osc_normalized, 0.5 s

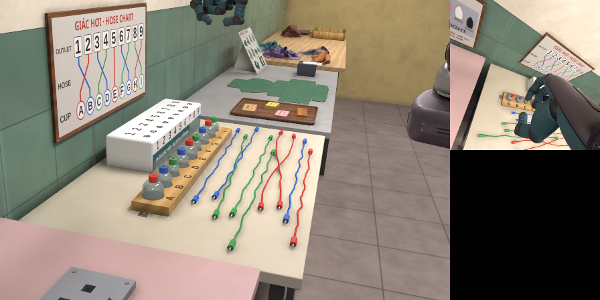R 441 496 472, 0 0 -100, 100 0 0, 14, tips 17 26 106, 17 67 108, 6 44 74, -10 40 66, -22 39 60. Base. Camera -43 1230 566, 49 -80 -35, -84 -54 6

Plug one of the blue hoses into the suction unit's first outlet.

[0.002, 0.000, -0.001, 0.000, 0.000, 0.000, 0.71, 0.000, 0.000, 0.000, 0.000, 0.000, 0.000, 0.000, 0.000, 0.000, 0.000, 0.000, 0.000, 0.000, 0.000, 0.000, 0.262, -0.834, 0.357]
